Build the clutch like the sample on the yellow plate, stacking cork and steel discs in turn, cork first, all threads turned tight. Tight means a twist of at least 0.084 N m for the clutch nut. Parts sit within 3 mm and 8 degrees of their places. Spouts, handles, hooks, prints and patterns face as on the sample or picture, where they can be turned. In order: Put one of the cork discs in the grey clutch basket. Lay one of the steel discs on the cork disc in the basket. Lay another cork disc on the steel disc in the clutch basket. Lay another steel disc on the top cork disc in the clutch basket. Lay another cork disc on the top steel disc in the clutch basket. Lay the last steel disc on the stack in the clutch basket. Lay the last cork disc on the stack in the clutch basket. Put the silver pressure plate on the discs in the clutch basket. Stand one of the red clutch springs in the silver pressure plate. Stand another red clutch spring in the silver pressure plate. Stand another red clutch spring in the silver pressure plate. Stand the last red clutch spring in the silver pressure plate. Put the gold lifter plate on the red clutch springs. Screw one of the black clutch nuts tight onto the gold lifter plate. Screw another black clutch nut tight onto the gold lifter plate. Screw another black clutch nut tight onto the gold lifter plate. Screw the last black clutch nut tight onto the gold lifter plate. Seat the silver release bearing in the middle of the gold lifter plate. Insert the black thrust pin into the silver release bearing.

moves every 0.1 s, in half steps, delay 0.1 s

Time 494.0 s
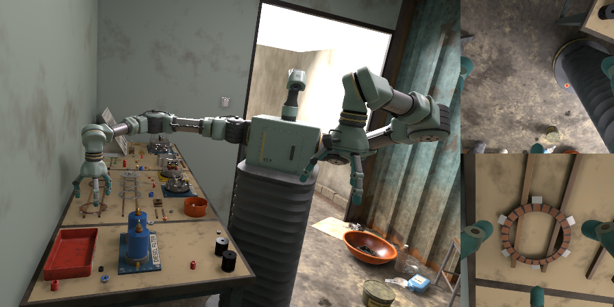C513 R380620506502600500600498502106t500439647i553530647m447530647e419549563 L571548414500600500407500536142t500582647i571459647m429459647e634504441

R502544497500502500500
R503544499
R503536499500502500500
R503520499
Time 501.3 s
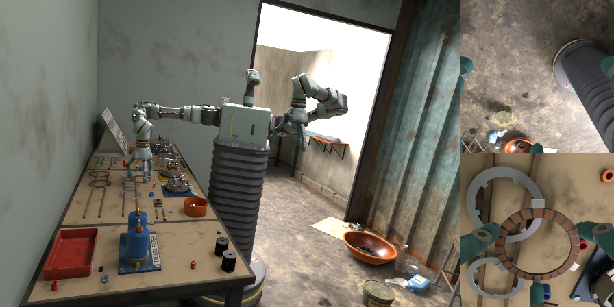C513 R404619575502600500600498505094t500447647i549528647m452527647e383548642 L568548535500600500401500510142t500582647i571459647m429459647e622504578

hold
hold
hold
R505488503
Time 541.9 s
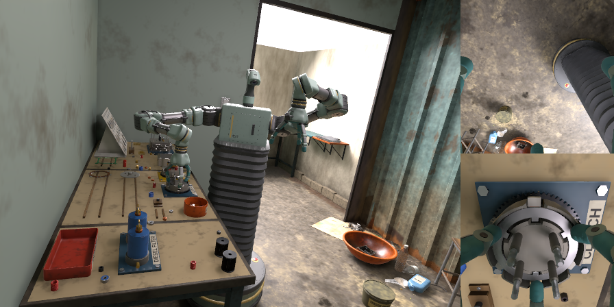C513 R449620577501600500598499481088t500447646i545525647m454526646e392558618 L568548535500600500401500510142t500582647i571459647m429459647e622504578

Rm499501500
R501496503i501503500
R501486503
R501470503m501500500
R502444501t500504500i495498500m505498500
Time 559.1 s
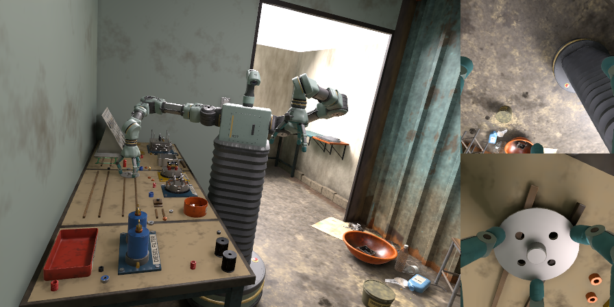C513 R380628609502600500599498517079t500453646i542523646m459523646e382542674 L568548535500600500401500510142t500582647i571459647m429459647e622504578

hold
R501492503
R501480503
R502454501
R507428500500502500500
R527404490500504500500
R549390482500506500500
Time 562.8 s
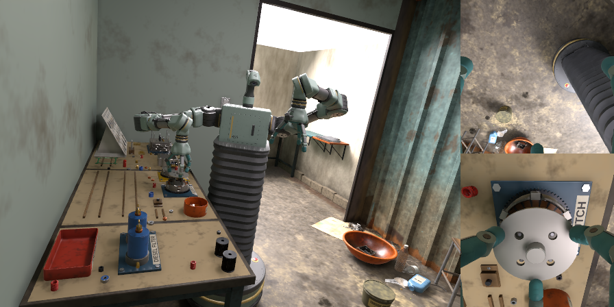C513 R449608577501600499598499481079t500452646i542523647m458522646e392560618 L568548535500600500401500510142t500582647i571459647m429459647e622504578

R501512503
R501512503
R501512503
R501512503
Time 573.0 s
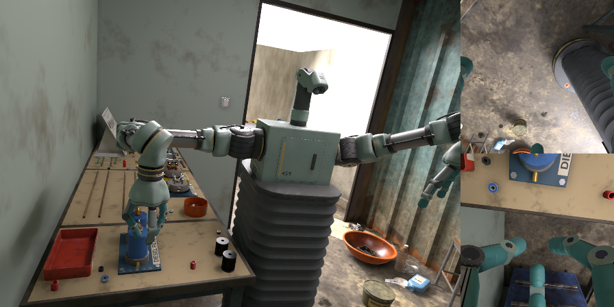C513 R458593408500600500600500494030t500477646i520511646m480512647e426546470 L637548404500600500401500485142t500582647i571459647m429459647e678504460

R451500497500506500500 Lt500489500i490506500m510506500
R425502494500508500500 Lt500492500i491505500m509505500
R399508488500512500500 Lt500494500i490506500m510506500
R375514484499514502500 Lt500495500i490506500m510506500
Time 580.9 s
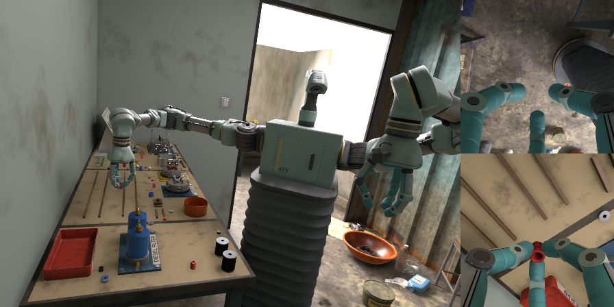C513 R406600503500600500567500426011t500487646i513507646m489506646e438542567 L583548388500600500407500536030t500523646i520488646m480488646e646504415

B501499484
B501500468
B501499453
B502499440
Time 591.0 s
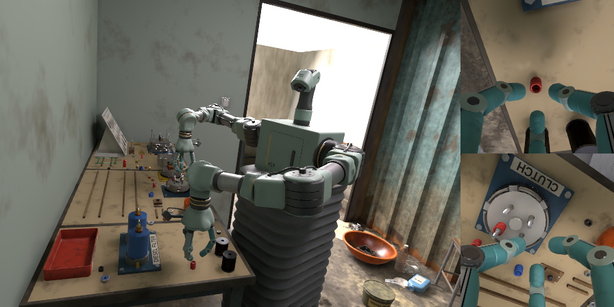C513 R454601570500600500531500405030t500477647i520511647m480511647e483539634 L487621436500600500437500578030t500523646i520488646m480488646e546551400

L504544498
L505536499
L504522500
L504510500
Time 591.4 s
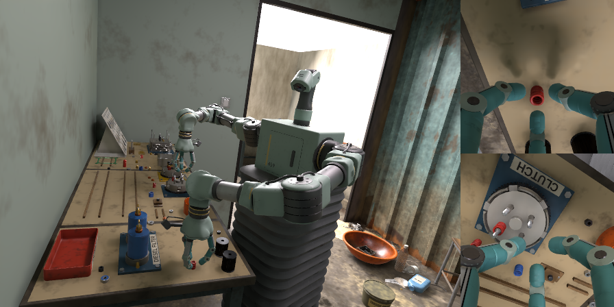C513 R454601570500600500531500405030t500477647i520511647m480511647e483539634 L487628435500600500437500578030t500523646i520488646m480488646e547555400

hold
Lt500497500i497502500m503502500
L503498499t500489500i490506500m510506500
Lt500489500i490506500m510506500
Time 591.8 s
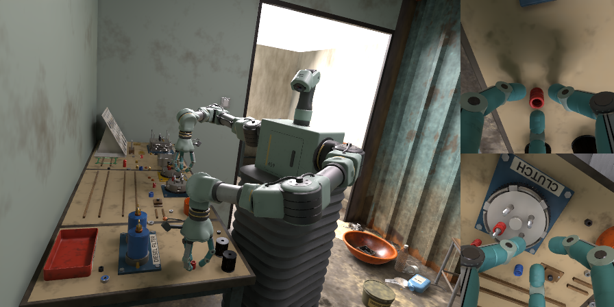C513 R454601570500600500531500405030t500477647i520511647m480511647e483539634 L487628435500600500437500578027t500521646i519489647m481489647e547555400

Lt500498499i496502498m504502498
Lt500495497i492504495m508504495
Lt500492496i489506494m511506494
Lt500492497
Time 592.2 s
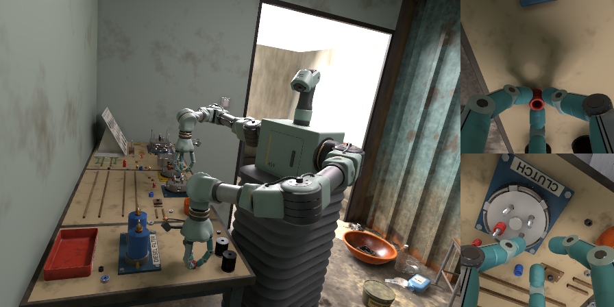C513 R454601570500600500531500405030t500477647i520511647m480511647e483539634 L487628435500600500437500578011t500514645i512493645m488493645e547555400

hold
hold
L503490499i490506494
L503480499
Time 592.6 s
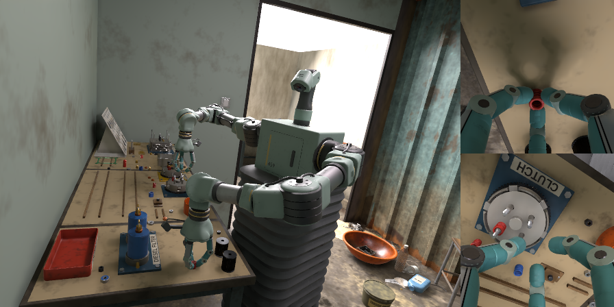C513 R454601570500600500531500405030t500477647i520511647m480511647e483539634 L487628435500600500437500578011t500513646i512493646m488494646e547555400

L503460499
L504442500
L510422503
L518408505499502502500
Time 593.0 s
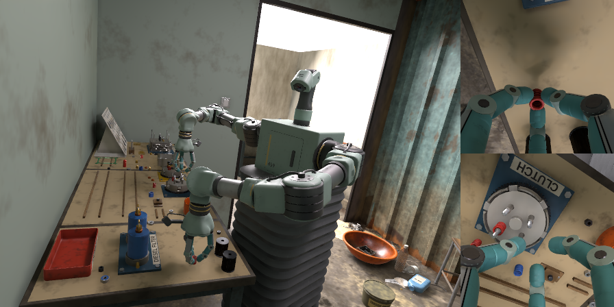C513 R454601570500600500531500405030t500477647i520511647m480511647e483539634 L487621435500600500437500578011t500514646i512494646m488494646e547551399

L534402513500506500500
L551404520500510500500
L561418523500512500500
L563438522500512500500
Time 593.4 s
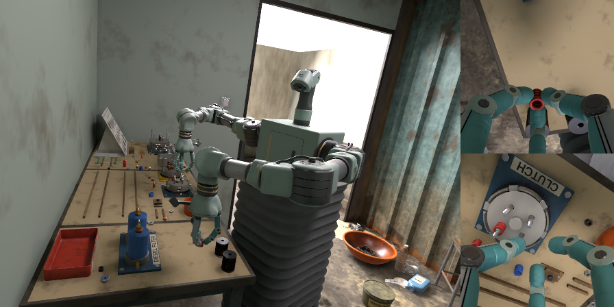C513 R454601570500600500531500405030t500477647i520511647m480511647e483539634 L492608437500600500440500580011t500514646i512494646m488494646e549543397

L552458518
L539474513500506500500i490504495
hold
hold
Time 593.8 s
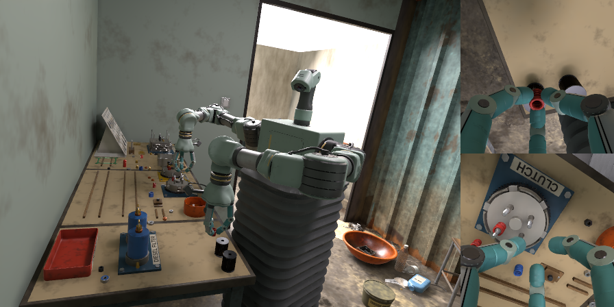C513 R454601570500600500531500405030t500477647i520511647m480511647e483539634 L500602440499600499444500583011t500513646i512493646m488494646e554537395

L506496501
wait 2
Li490505495m511504494
hold
B499497500
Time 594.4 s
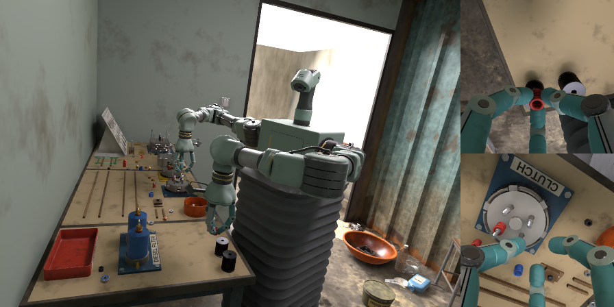C513 R454601570500600500531500405030t500477647i520511647m480511647e483539634 L500601440499600500444500583011t500513646i512493646m488494646e554537395

B497491500
B494484500
B492478500
B489471500
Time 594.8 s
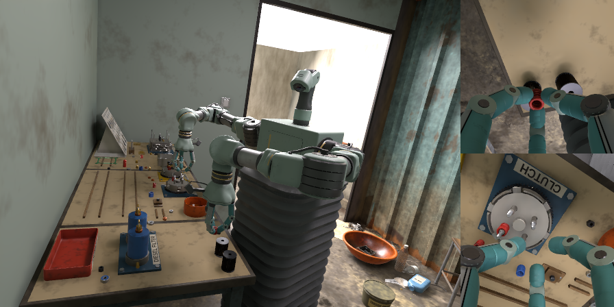C513 R453600573500600500531500405030t500477647i520511647m480511647e481539639 L499602444499600500444500583011t500513646i512493646m488493646e552537400

B487465500
B485459500
B483455500
R502498501 B481450499
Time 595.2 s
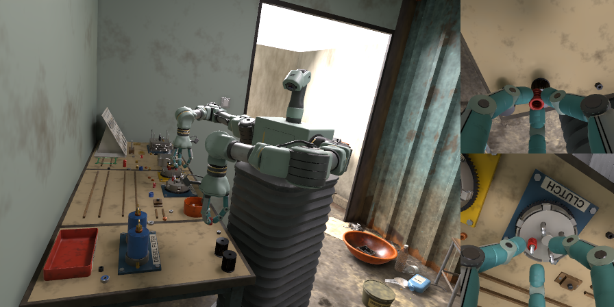C513 R447600589500600500531500405030t500477647i520511647m480511647e476539655 L494601459499600500444500583011t500513646i512493646m488493646e546537417

B480445499
B479441500
B477438500
B476436500
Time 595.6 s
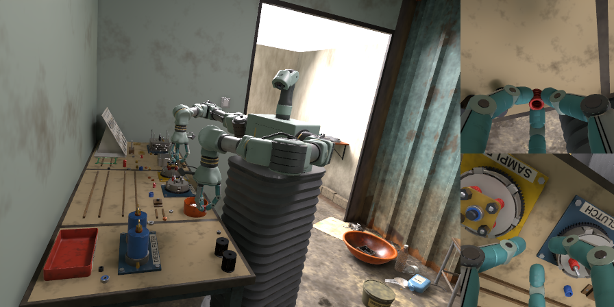C513 R440600612500600500531500405030t500477647i520511647m480511647e468539679 L486601482499600500444500583011t500513646i512493646m488493646e538537440

B475433499
B475432500
B475431500
B475432500
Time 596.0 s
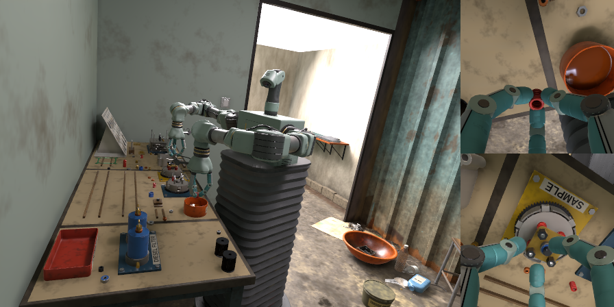C513 R432601636500600500530500405030t500477647i520511647m480511647e461539700 L478601507499600500444500583011t500513646i512493646m488493646e531537461

B475432499
B475433499
B476435500
B477438500
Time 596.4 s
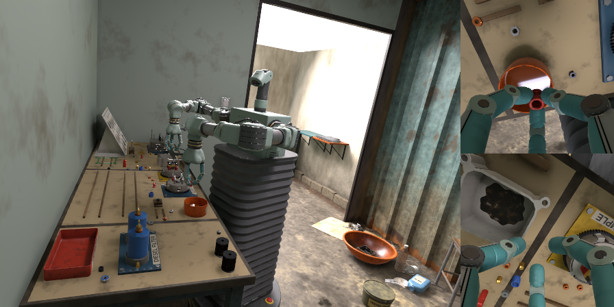C513 R421601668500600500530500405030t500477647i520511647m480511647e449539735 L467601538499600500444500583011t500513646i512493646m488493646e520537496

B478441500
B480445499
B482450500
B483454500
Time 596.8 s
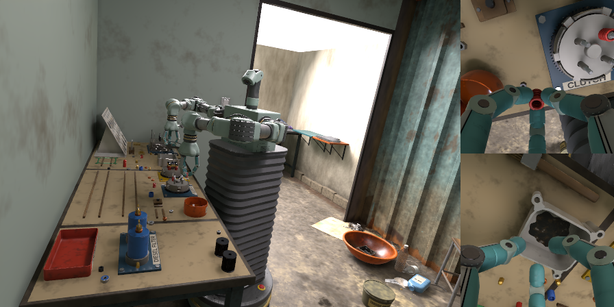C513 R413601692500600500530500405030t500477647i520511647m480511647e442539758 L459601563499600499444500583011t500513646i512493646m488493646e512537519

B485459500
B487465500
B490472500
B492478500
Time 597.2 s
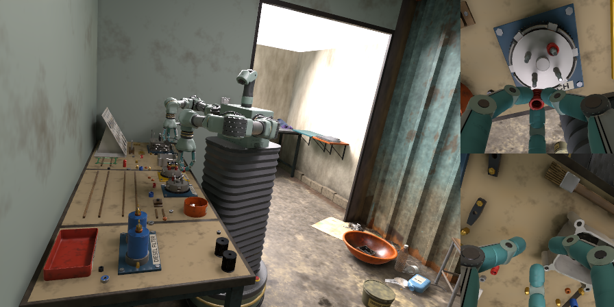C513 R408601707500600500530500405030t500477647i520511647m480511647e437539770 L454601577500600499444500583011t500513646i512493646m488493646e508537531

B494484499
B496490500
hold
hold
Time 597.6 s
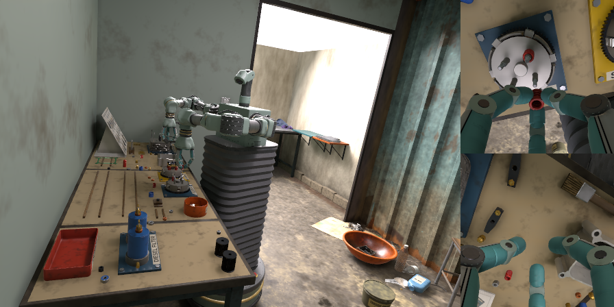C513 R406601714500600500530500405030t500477647i520511647m480511647e435539778 L452601585500600500445500583011t500513646i512493646m488493646e506537538

hold
L502494497
L502490497
L502498497
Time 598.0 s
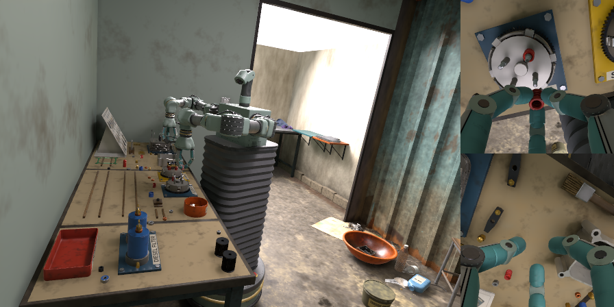C513 R406600713500600500530500405030t500477647i520511647m480511647e435539778 L452601584499600500444500583011t500513646i512493646m488493646e505537539

L503512495501500498500
L504522493
L503524495t500494497i489505494m510504495
L504516498
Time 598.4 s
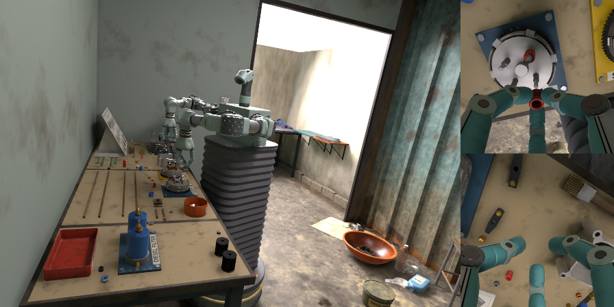C513 R406601714500600500530500405030t500477647i520511647m480511647e435539778 L452603583500600500444500583011t500513646i512493646m488493646e506538538

hold
hold
hold
hold
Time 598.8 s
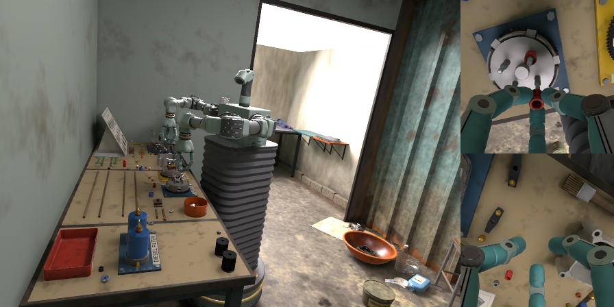C513 R406601714500600500530500405030t500477647i520511647m480511647e435539778 L452605583500600500444500583011t500513646i512493646m488493646e506539538

hold
L503498499
L503502499
L502506501501500503500
L502510501
L502510501
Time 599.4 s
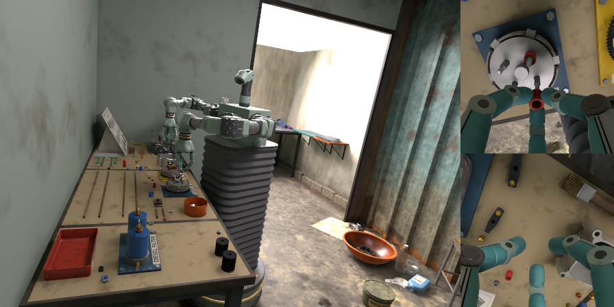C513 R406601714500600500530500405030t500477647i520511647m480511647e435539778 L452606583500600500444500583011t500513646i512493646m488493646e506540538

L502512501
L503512499
L503514499
L503512499
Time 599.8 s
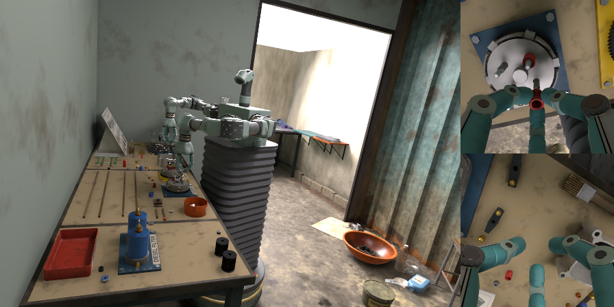C513 R406601714500600500530500405030t500477647i520511647m480511647e435539778 L451607583499600500444499583011t500513646i512493646m488493646e506541538

L503512499
L502512501
L502512501
L502512501
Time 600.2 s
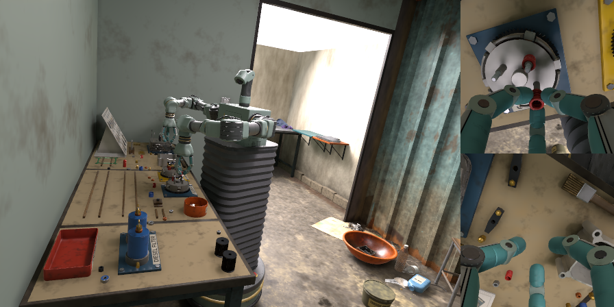C513 R406601714500600500530500405030t500477647i520511647m480511647e435539778 L451610583499600500444499583011t500513646i512493646m488493646e506543538

L503512499
L503514499
L503514499
L503514499
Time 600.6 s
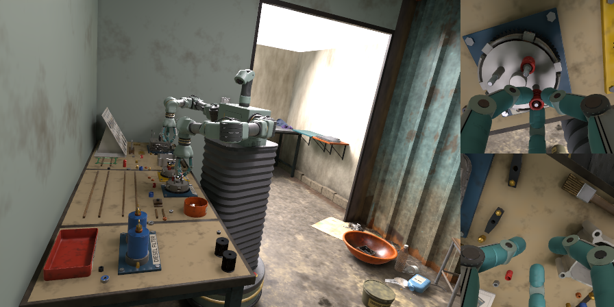C513 R406601714500600500530500405030t500477647i520511647m480511647e435539778 L451612584499600500444499583011t500513646i512493646m488493646e505545538

L503512499
L503512499
L503512499
L503512499
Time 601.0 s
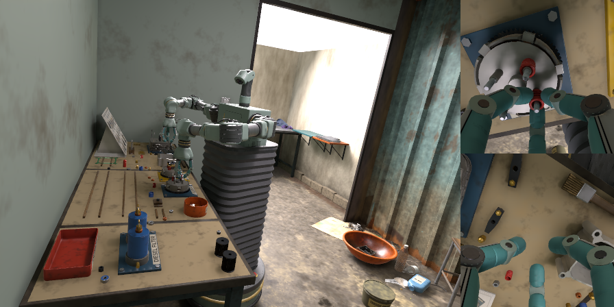C513 R406601714500600500530500405030t500477647i520511647m480511647e435539778 L451614583499600500444499583011t500513645i512493646m488493646e505546538

L503512499
L502512501
L503498499
L503496499
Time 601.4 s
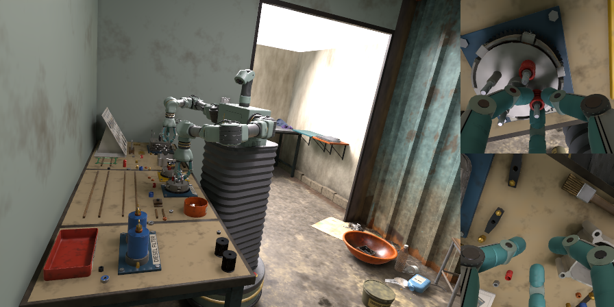C513 R406601714500600500530500405030t500477647i520511647m480511647e435539778 L451616584499600500444499583011t500513645i511494645m488493646e505547538

hold
L503496499
hold
hold
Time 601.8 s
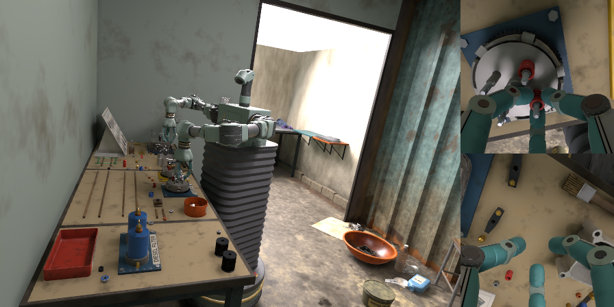C513 R406601714500600500530500405030t500477647i520511647m480511647e435539778 L451616583499600500444499583011t500514645i511494645m488493646e505547538

R497500498500498500500 Lt500495498i492503496m509503496
R488504493500494500500 Lt500498500i497501499m503501499
R473512487500488500500 Lt500501500i501500500m499500500
R456520480500482500500 L502496501t500502500i502499500m498499500
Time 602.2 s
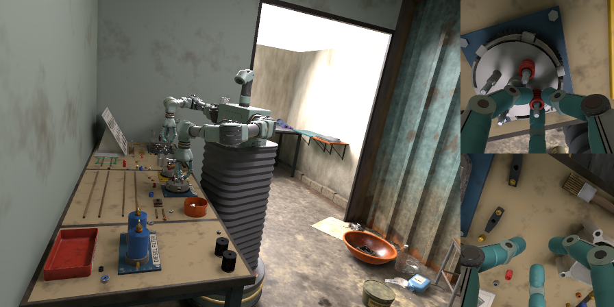C513 R405601713500600500532500405030t500477647i520511647m480511647e434540777 L451616583499600500444499583012t500514646i512493646m487493646e505547538

R435530472500474500500 L502488501t500503500i503499500m497498500
R417538464500466500500 L502476501t500502500i502499500
R402546458501460503500 L503454499
R395550454501456503500 L504432500t500504500i503498500m497498500
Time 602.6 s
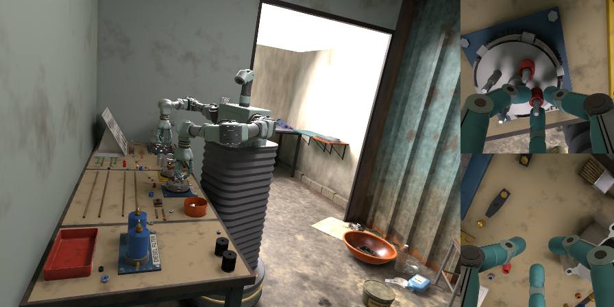C513 R394606709501600500545500411030t500477647i520511647m480511647e425544770 L451614584499600500444499583018t500517646i514492646m484491646e505545538

R395550454501456503500 L511414497500498500500t500505500i505497501m496498500
R399548456499458502500 L519406490500496500500t500505500m497498500
R412542461500464500500 L543412476500492500500
R427534467499470502500 L568424461500488500500m499499500
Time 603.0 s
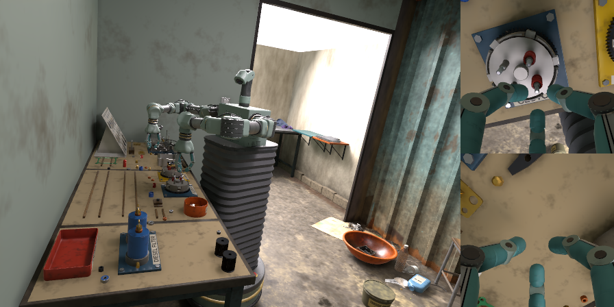C513 R379613703501600500562500422030t500477647i520511647m480511647e417550762 L452604583499600500444499583027t500522646i518490646m481490646e507538538

R449522476501478503500 L597446443500482500500i501499500
R466514483501484503500 L613468431500478500500
L623488425500476500500
L626502425501476498500
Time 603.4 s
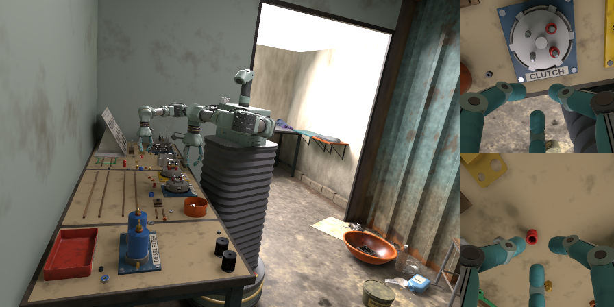C513 R369619698500600500573500432030t500477647i520511647m480511647e411555754 L466594574499600500436499577029t500523646i520489646m480489646e526532530

L626512425501476498500
L626520425501476498500
L625526426500476500500
L621530429498478499500
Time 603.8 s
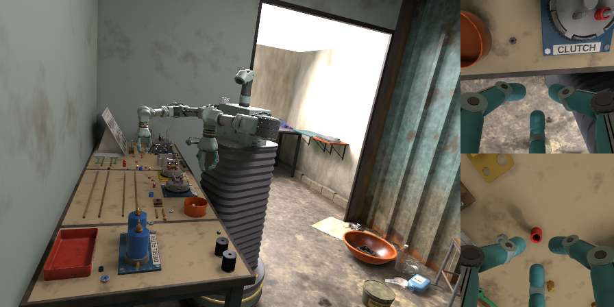C513 R368619698500600500574500433030t500477647i520512647m480511647e411555754 L485596562499600501427499568030t500523646i520489646m480489646e550535526

L610530436498480499500
L594526445498482499500
L569520459501486498500
L546514471
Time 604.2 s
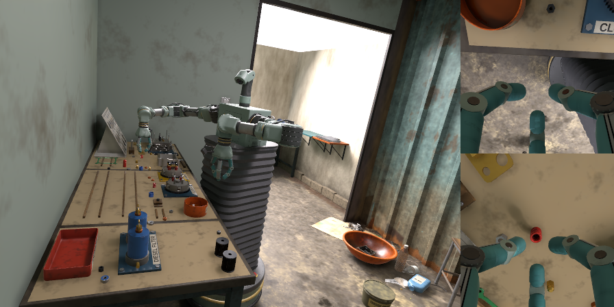C513 R368619698500600500574500433030t500477647i520511647m480511647e411555754 L501600553499600500420499560030t500523646i520489646m480489646e566538526

L527508485
L513504494500498500500
hold
hold
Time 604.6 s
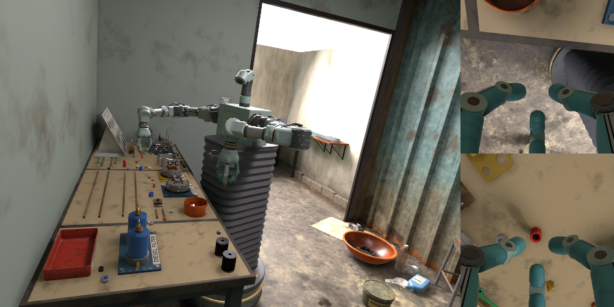C513 R368619698500600500574500433030t500477647i520511647m480511647e411555754 L506602550499600501418499557030t500523646i520489646m480489646e574540528

hold
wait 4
R502500501500496500500
R501506503500492500500
R501514503500482500500
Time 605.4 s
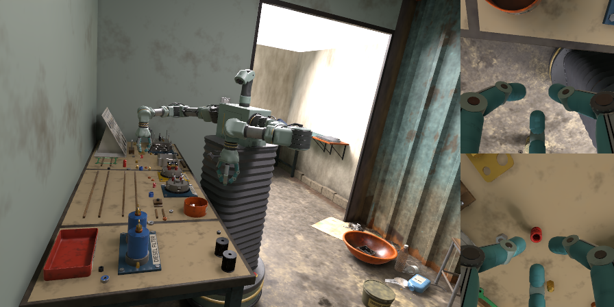C513 R368619698500600500575500434030t500477647i520511647m480511647e411555754 L506602550499600500418499557030t500523646i520489646m480489646e574540528

R501524505500474500500
R501532505500474500500
R501538505500478500500
R501536503
